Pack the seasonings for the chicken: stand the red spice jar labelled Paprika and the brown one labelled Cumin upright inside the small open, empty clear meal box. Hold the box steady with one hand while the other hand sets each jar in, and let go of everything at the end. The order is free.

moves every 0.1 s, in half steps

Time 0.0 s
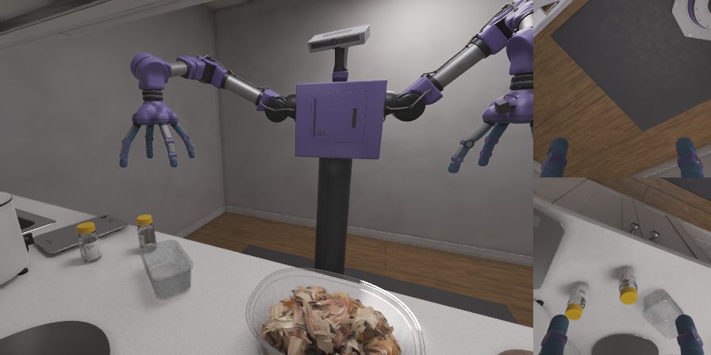C514 R410533450500600500567500426195t500390679i609500679m500609679r391500679 L643533393500600500404500528195t500610679i610500679m500390679r390500679

Rt500501500i499500500m500499500r501500500 Lt500499500i499500500m500501500r501500500
R501502488494500498500t500512500i488500500m500488500r512500500 L494500501501498506500t500488500i488500500m500512500r512500500
R503502470486498492500 L487500500501494516500i488500500m500512500r512500500
R506502455477498488500t500510500i489500500m500489500r511500500 L482500501502490524500t500490500i489500500m500511500r511500500
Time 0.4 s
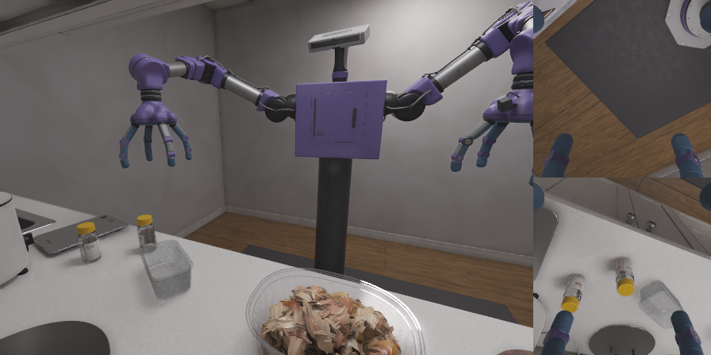C514 R410533445503600494568493427177t500402679i598500679m500598679r402500679 L641532393493600500403493525178t500599679i599500679m500401679r401500679

R507500448474498485500t500506499i490500499m500490499r510500499 L477502500504490528500t500494500i490500500m500510500r510500500
R506498442469500484500t500505500i489500500m500489500r511500500 L473502500504490531500t500495500i496500500m500504500r504500500
R507496438468500483500t500505500i489500500m500489500r511500500 L470504497505490534500t500495500i496500500m500504500r504500500
R512492437468500483500t500507500i488500500m500488500r512500500 L469506494506490535500t500504500i498500500m500502500r502500500
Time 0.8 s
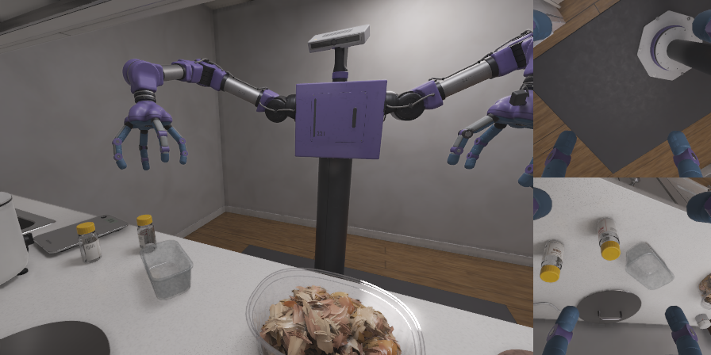C514 R413532432515595472566469431158t500408679i586500679m500586679r414500679 L634533393469595502406469517165t500592679i592500679m500408679r408500679

R514490438466502482500t500508500i489500500m500489500r511500500 L468508493508490536500t500501501i491500501m500509501r509500501
R516488439466502482500t500509500i489500500m500489500r511500500 L467512490509490534500t500497500i498500500m500502500r502500500
R519486442464502481500t500509500i488500500m500488500r512500500 L466514489509490534500t500498500
R520486443466502482500t500509500i488500500m500488500r512500500 L467518488509490534500t500495500i496500500m500504500r504500500
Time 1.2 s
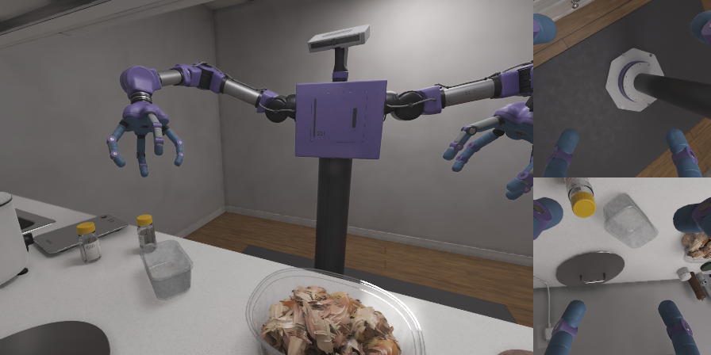C514 R417530419527583451559446441133t500419679i572500679m500572679r428500679 L626535391446584505416446508161t500592680i589500679m500411679r411500679

R521484446466502482500t500509500i488500500m500488500r512500500 L465522486509490534500t500500499i501500499m500499499r499500499
R524482448466504482500t500509500i488500500m500488500r512500500 L465524486510490533500t500496500i495500500m500505500r505500500
R522484451466506482500t500509500i488500500m500488500r512500500 L465526486512490534500t500499500i503500500m500497500r497500500
R519486454465506484500t500511500i488500500m500488500r512500500 L462524487510490533500t500499500i503500500m500497500r497500500
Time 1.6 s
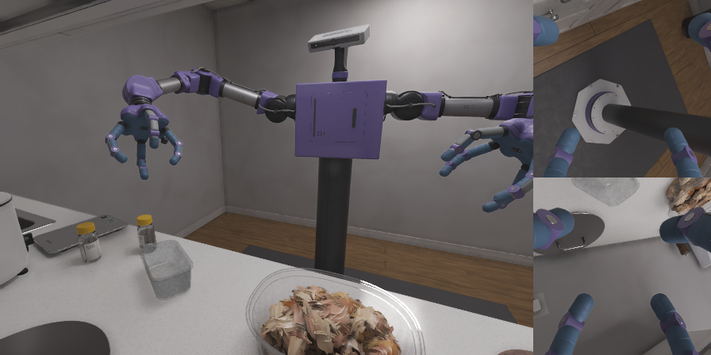C514 R421525407534565432550426454108t500431679i558500679m500558679r442500679 L618540388426567507433426496157t500589679i587500679m500413679r413500679

R521488458468508486500t500512500i488500500m500487500r512500500 L466520485510490530500
R518490463470510487500t500512500i487500500m500487500r513500500 L464516485511492528500
R516492465468512486500t500512500i487500500m500487500r513500500 L459514482512492531500
R519496464467514488500t500512500i489500500m500493500r511500500 L454512478512492534500
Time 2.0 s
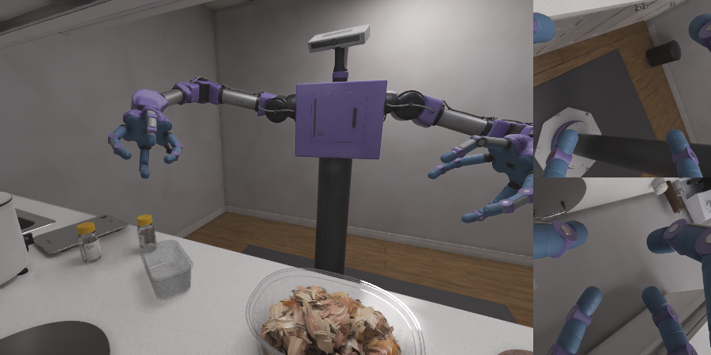C514 R425523399533545417539413469078t500446679i543500679m500543679r457500679 L609542385412548507452414486159t500589679i589500679m500411679r411500679

R518502469467518490500t500512500i494500500m500494500r506500500 L452508474512490534500
R518506473470520490500t500512500i496500500m500496500r504500500 L455504474512490531500
R516506482476518492500t500501499i497500499m500497499r503500499 L464500478509494524500
R515506486484514495500t500503498i492500497m500491497r508500497 L473498482507496518500
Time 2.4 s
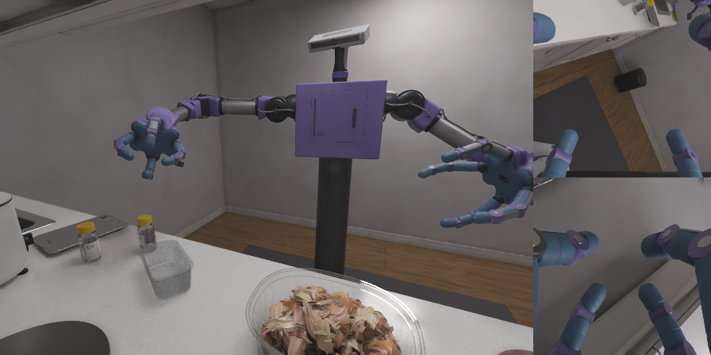C514 R428523394524526407531407482063t500456679i538500679m500538679r462500679 L600542380404528506472407476159t500589679i589500679m500411679r411500679

R516506489487512498500t500505500i499500500m500499500r501500500 L478498483506496515500
R513506492487510498500t500505500i496500499m500496499r504500499 L479498484505496514500
R516510495487514498500t500506499i494500498m500494498r506500498 L473496480507496518500
R528518496485522496500t500501501i503500501m500502501r497500501 L457494470509494524500
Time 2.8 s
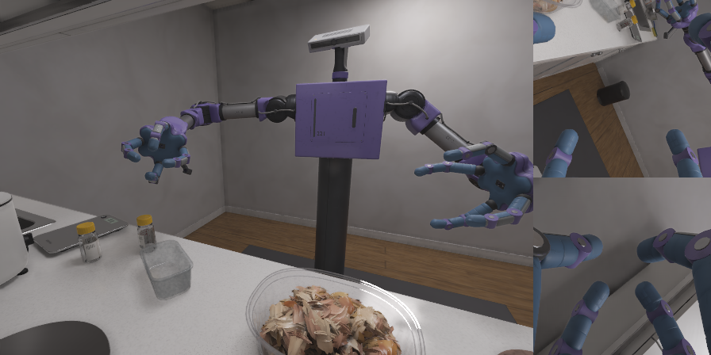C514 R431525392515517403528405488051t500462678i532500677m500532677r468500677 L594541375401516504484406471159t500589679i589500679m500411679r411500679

R536516502484526495500t500501500 L443494462513494530500
R537508508485526494500t500500501r494500502 L440492463514496528500
R534504508489526494500 L441494466514496525500
R532502507495526494500 L435492464515496526500
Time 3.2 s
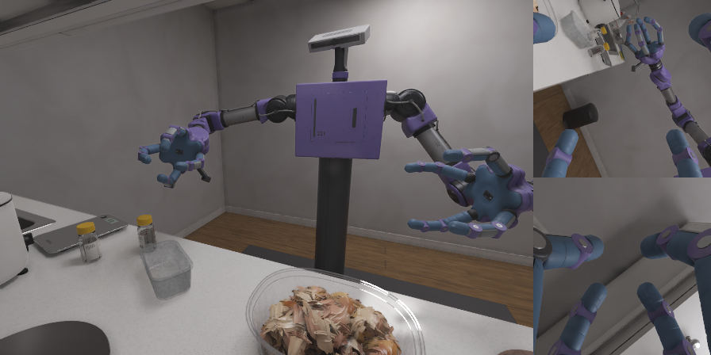C514 R438526393497507400522403493055t500462679i537500679m500537679r463500679 L582539368400495502504408461159t500589679i589500679m500410679r411500679

R533502510500528490500m500501500 L420490457516496529500
R533504510508528486500 L410488453517498530500
R524502508515524484500 L409488452517498530500
R512504501522518481500 L407486451518498526500
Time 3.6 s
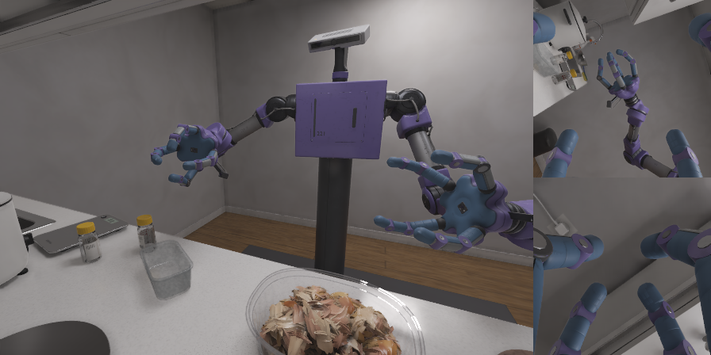C514 R443526395479515403510402483056t500462679i538500679m500538679r463500679 L562536357404472499524417450159t500589679i589500679m500410679r410500679

R511508496526512482500 L408484449518498523500
R510516490530504483500 L411484449516500522500
R508522486533498482500 L413484450516500519500
R505528484533496482500 L415484457515500516500
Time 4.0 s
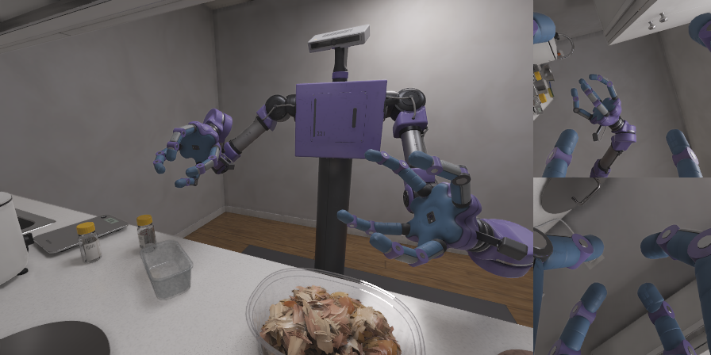C514 R444531393480539410497408461056t500462679i538500679m500538679r463500679 L543531347410457496536429440159t500589679i589500679m500410679r410500679

R505534484535494484500 L419484462515500514500
R502544481535492484500 L426486469514502511500
R499552482535492486500 L432486477511502508500
R496560485534492488500 L455492484508500506500
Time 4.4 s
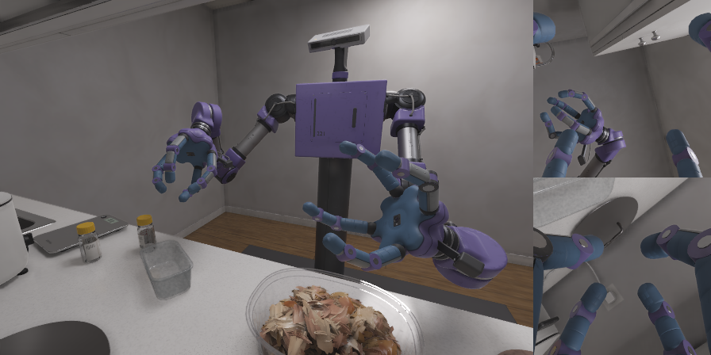C514 R445542389490561422490421439056t500462679i538500679m500538679r463500679 L527528341414450494540438433159t500589679i589500679m500410679r410500679

R497566488534492488500 L482496491
R498570489533492490500
R503570490530492490500
R505568494527492490500
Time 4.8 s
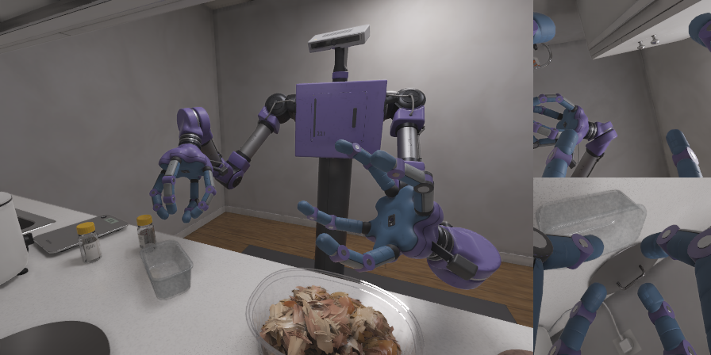C514 R445557388501578437489438422056t500462679i538500679m500538679r463500679 L526527341414450493541439432159t500589679i589500679m500410679r410500679

R507560498525492494500
R507540498518496496500
R503518500
L500500500
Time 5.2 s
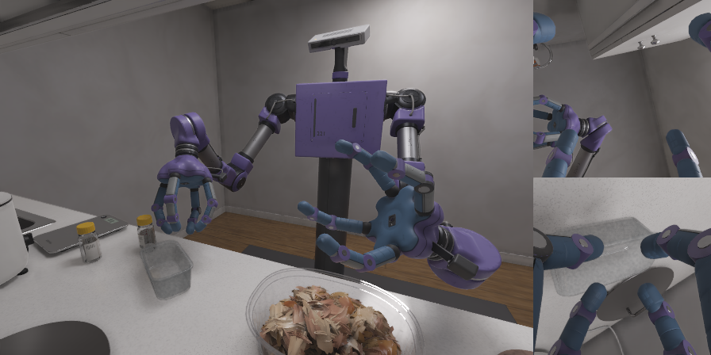C514 R447565388505584446489447416056t500462679i538500679m500538679r463500679 L526528341414450493541439432159t500589679i589500679m500410679r410500679

R499500502
Rt500501500i498500500m500498500r501500500
R499516494t500505500i495500500m500495500r505500500
R497542488500498500500m500495500
R497560480t500505500i495500500m500495500r505500500
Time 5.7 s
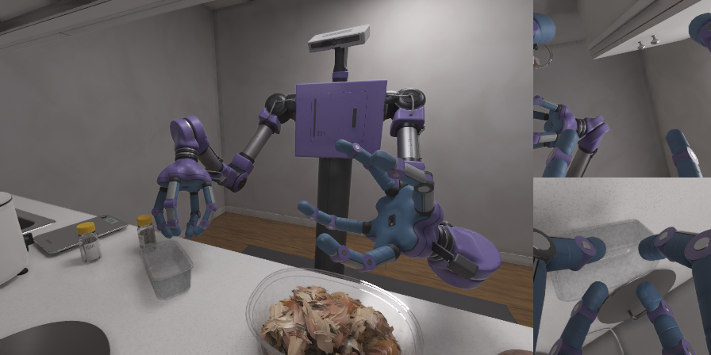C514 R446569387505584446490447416048t500466679i534500679m500534679r466500679 L526527340414450493541439432159t500589679i589500679m500410679r410500679

R497564478t500502500i496500499m500496499r504500499
R497556480t500505498i492500497m500492497r507500497
R496544485t500505500i495500500m500495500r505500500
R497528490
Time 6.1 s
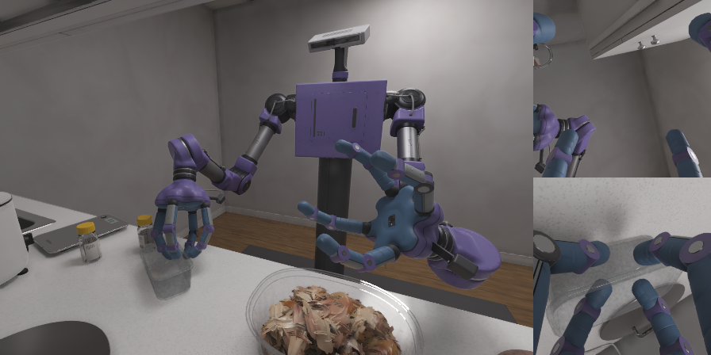C514 R445581383506584446490447416037t500471678i527500677m500528677r472500677 L526528340414450493541439432159t500589679i589500679m500410679r410500679

Rt500498501i502500501m500502501r498500501
Rt500503499i495500498m500495498r504500498
Rt500501500i499500500m500499500r501500500
Rt500505498i494500498m500494498r506500498
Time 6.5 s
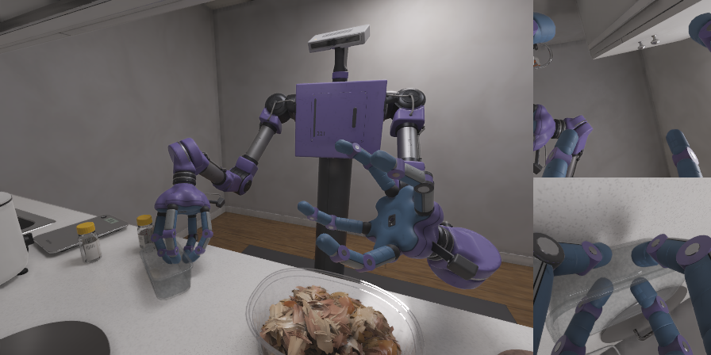C514 R445582382505584446490447416032t500474678i525500678m500525678r474500678 L526528340414450493541439432159t500589679i589500679m500410679r410500679

Rt500503501i497500501m500498501r502500501
Rt500503501m500497501r503500501
Rt500502501i498500501m500498501
Rt500505500i496500500m500496500r504500500
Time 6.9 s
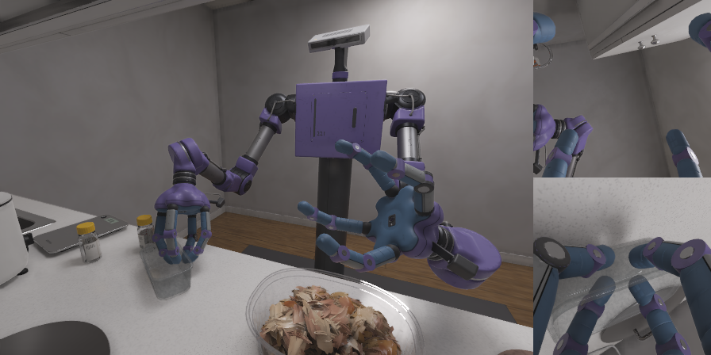C514 R445582382505584446490447416026t500477679i523500679m500523679r477500679 L526528340414450493541439432159t500589679i589500679m500410679r410500679

Rt500505500i495500500m500495500r505500500
Rt500505500r505500500
Rt500505500i495500500m500495500r505500500
Rt500505500i495500500m500495500r505500500
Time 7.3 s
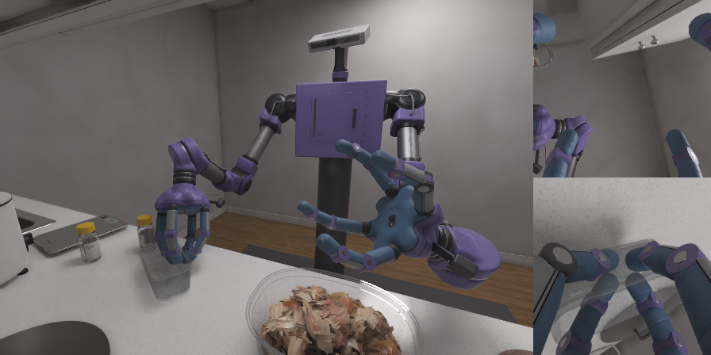C514 R445582382505584446490447416016t500483679i518500679m500518679r482500679 L526528340414450493541439432159t500589679i589500679m500410679r410500679

Rt500505500i495500500m500495500r505500500
Rt500500499i495500500m500500499r505500500
Rt500499499i495500500r505500500
Rt500501499i499500499m500498499r501500499
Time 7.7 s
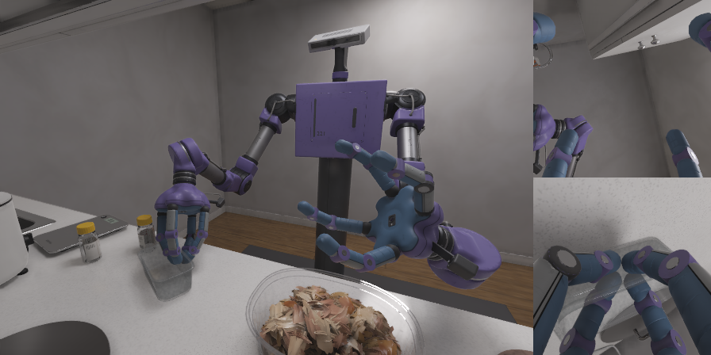C514 R445582382505584446490447416013t500484679i513500680m500517679r486500680 L526528340414450493541439432159t500589679i589500679m500410679r410500679

Rt500506498i495500496m500492497r505500496
Rt500508498i492500495m500489496r508500495
hold
Rt500505497m501492496r508499496
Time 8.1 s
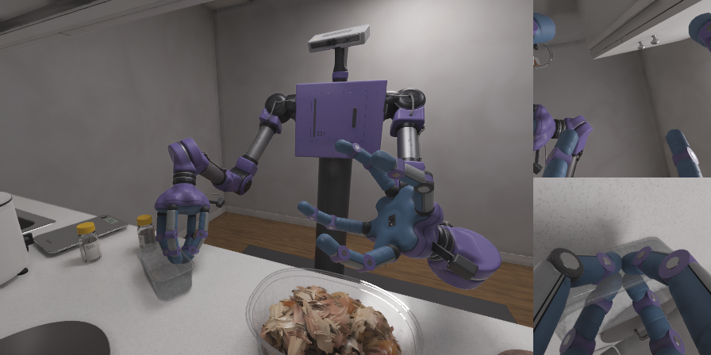C514 R445582382505584446490447416008t500487679i512500678m499514679r487501679 L526528340414450493541439432159t500589679i589500679m500410679r410500679

hold
hold
hold
R501482498
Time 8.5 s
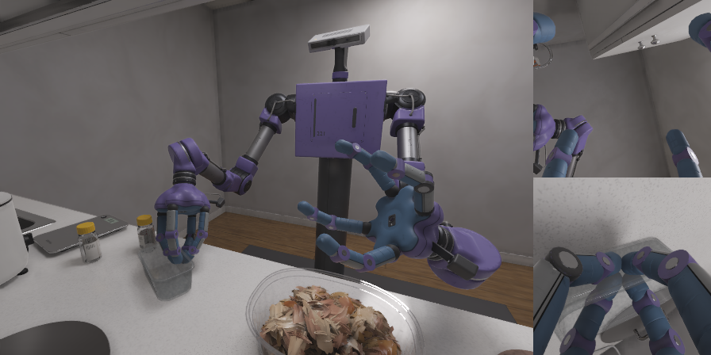C514 R445582382505584446490447416008t500487678i512500678m499514679r487500679 L526528340414450493541439432159t500589679i589500679m500410679r410500679

R504462498
R511446496500494500500
R521444488500488500500
R537442478498480499500
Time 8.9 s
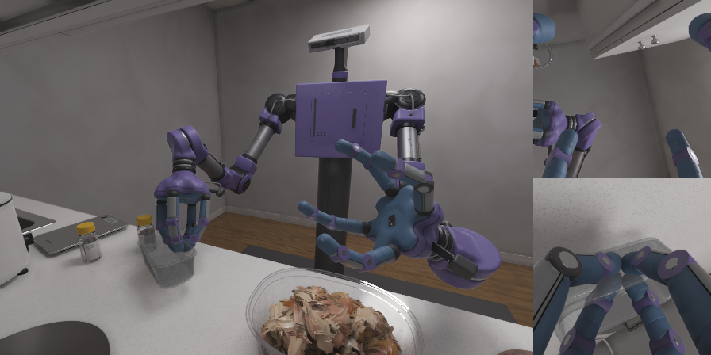C514 R448572381507584446494446416008t500487678i512500678m499514679r487500679 L526528341414450493541439432159t500589679i589500679m500410679r410500679

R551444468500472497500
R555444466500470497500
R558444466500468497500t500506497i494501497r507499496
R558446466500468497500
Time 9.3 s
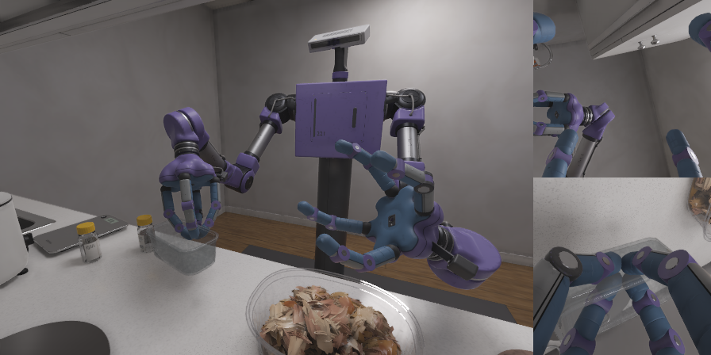C514 R460560374520583449511446417007t500487678i512499678m499514678r487501678 L526528341414450493541439432159t500589679i589500679m500410679r410500679

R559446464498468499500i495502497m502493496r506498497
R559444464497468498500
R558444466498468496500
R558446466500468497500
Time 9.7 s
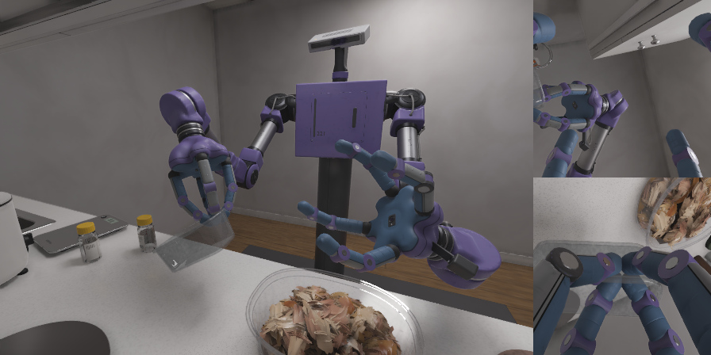C514 R473549367534582454529445422006t500488678i512500678m498513678r487501679 L526528340414450493541439432159t500589679i589500679m500410679r410500679

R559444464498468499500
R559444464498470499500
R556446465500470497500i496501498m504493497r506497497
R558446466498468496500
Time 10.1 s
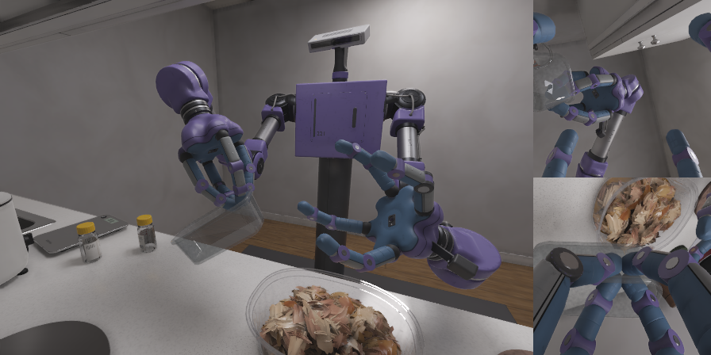C514 R486537359545581463546444431006t500488678i512500678m498513678r487501679 L526528340414450493541439432159t500589679i589500679m500410679r410500679

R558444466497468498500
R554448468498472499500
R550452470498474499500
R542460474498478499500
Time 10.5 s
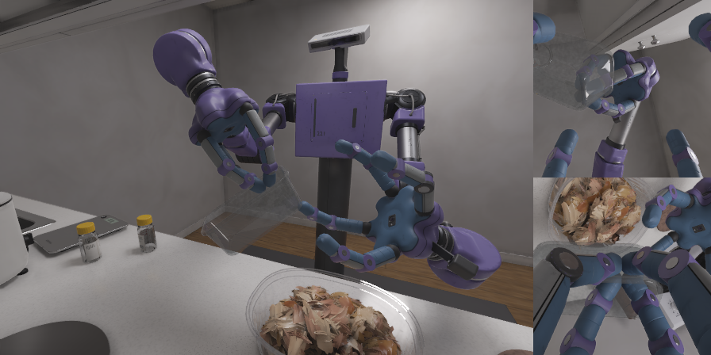C514 R498526352554580474559442443006t500488678i512499678m499513679r486501679 L526528340414450493541439432159t500589679i589500679m500410679r410500679

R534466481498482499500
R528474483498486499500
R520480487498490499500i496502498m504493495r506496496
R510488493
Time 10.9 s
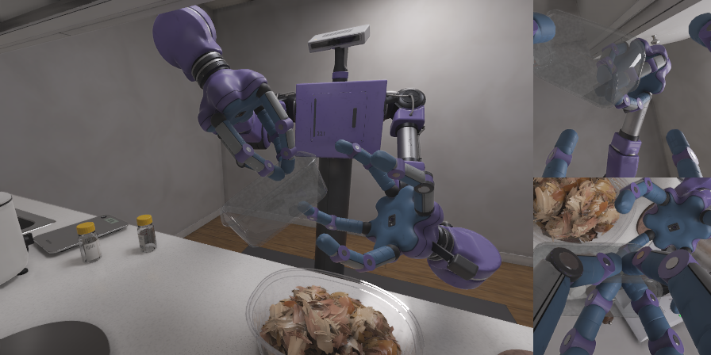C514 R504520349557580480564442451006t500488678i512499678m499513678r486501679 L526528340414450493541439432159t500589679i589500679m500410679r410500679

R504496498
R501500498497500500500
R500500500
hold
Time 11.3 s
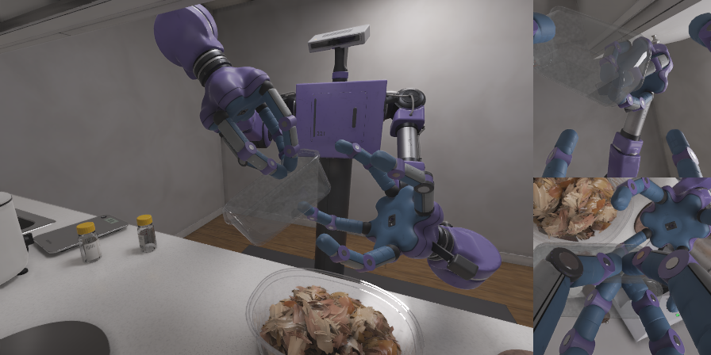C514 R505520348557579480565441452006t500488678i512500678m499513678r486500678 L526528340414450493541439432159t500589679i589500679m500410679r410500679

R497502500t499506497i494502497m505491496r509496496
R488514503500500507500i493502497m505490495r510496495
R476528509499502514500t499507496i493502496
R466540515499502522500t499507496i494502497m505490494
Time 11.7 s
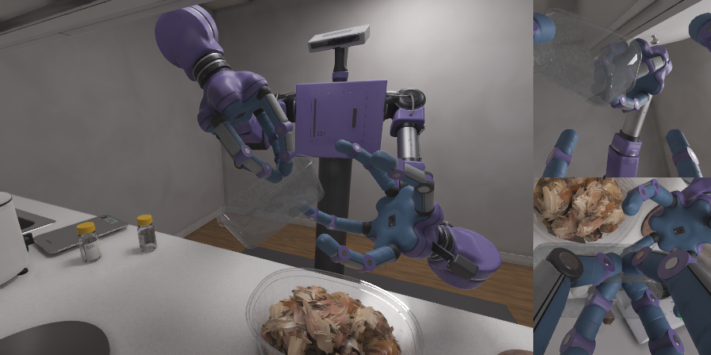C514 R502522349553582479567444452005t500488678i512499678m499513678r487500679 L526528340414450493541439432159t500589679i589500679m500410679r410500679

R457550518498502529500t499507496r509496495
R450558520497502530500
R448562523497504530500
R448566526499504532500
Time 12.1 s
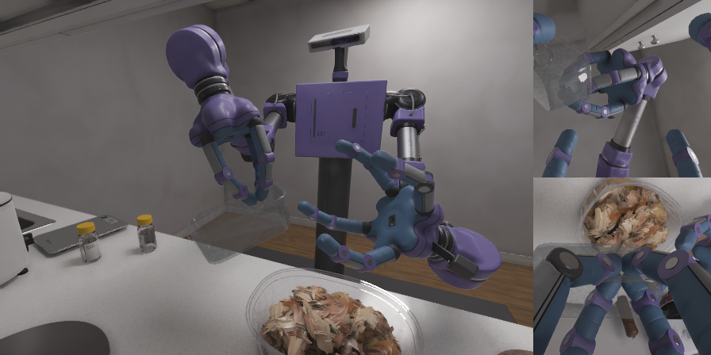C514 R491535354534591476577459451005t500488678i512499678m499513678r487500679 L526528340414450493541439432159t500589679i589500679m500410679r410500679

R451566528499502532500
R453568532498502529500
R454570535498502526500
R460572537499502522500
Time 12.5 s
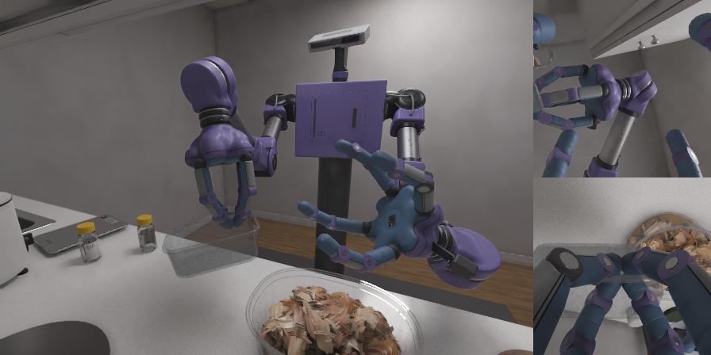C514 R480550361514596474583475450005t500488678i512499678m499513678r487500679 L526528340414450493541439432159t500589679i589500679m500410679r410500679

R467572538500502517500
R477574538500502510500
R484576535501500506500
R491570528500500503500
